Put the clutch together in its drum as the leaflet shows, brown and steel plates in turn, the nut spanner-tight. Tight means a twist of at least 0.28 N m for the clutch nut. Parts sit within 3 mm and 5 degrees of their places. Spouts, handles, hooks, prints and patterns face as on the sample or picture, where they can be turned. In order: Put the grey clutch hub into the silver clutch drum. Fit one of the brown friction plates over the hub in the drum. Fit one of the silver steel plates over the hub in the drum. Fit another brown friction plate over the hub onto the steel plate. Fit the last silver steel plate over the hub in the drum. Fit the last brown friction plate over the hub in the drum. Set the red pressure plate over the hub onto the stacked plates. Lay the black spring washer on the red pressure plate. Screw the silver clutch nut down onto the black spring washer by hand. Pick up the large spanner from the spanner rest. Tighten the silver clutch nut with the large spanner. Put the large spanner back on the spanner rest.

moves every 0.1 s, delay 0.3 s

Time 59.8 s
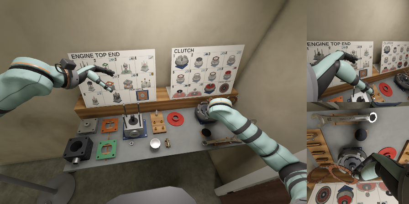C546 R580619358555522580465594498000t513534605i514544606m506538553e609600272 L459563340576562517519504402081t513510603i518411604m503411605e374561266

R498511496505488494500
R499507497503492496500
R499503498502496498500
hold
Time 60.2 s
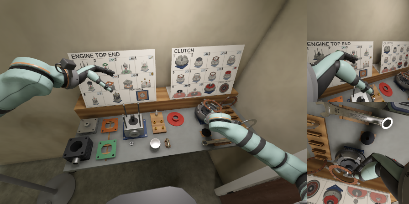C546 R578625357537508593478598500000t513534605i514544606m506538553e614597265 L459563341576562517519504402081t513510603i518411604m503411605e374561266

hold
hold
R501502498499498497500
R501506497498496494500
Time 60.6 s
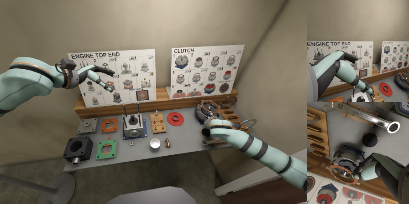C546 R577628356530504595482598502000t514534605i514544606m506538553e616596263 L459563341576562517519504402081t513510603i518411604m503411605e374561267

R501509498499496495500
R500511499e497506498
R500509499e496507498
R500507499
